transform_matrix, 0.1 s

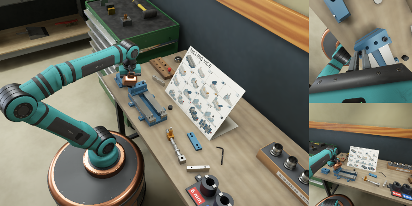R 297 59 921, 0 1 -100, 94 -34 -1, 10. Camera -142 -941 1842, 36 62 -70, 87 -50 1
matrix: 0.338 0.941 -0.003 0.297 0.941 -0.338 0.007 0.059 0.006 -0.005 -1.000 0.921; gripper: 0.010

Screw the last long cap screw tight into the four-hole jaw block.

matrix: 0.722 0.692 0.001 0.298 0.691 -0.722 0.008 0.059 0.006 -0.005 -1.000 0.921; gripper: 0.000
